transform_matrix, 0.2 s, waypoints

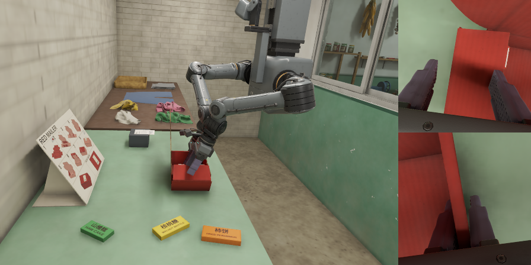R 447 13 24, 36 -15 -92, -17 -98 9, 17. L 496 284 125, 42 -7 -90, -17 -99 0, 67. Base. Camera 777 1308 643, -27 -91 -32, -96 26 7
right matrix: 0.918 -0.165 0.362 0.447 -0.118 -0.982 -0.148 0.013 0.380 0.093 -0.920 0.024; gripper: 0.017
left matrix: 0.892 -0.168 0.420 0.496 -0.152 -0.986 -0.071 0.284 0.426 0.000 -0.905 0.125; gripper: 0.067
base: 0.000 0.000 0.000

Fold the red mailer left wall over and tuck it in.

right matrix: 0.901 -0.168 0.399 0.447 -0.103 -0.978 -0.179 0.011 0.421 0.120 -0.899 0.018; gripper: 0.013
left matrix: 0.894 -0.168 0.415 0.494 -0.135 -0.985 -0.107 0.273 0.427 0.040 -0.903 0.118
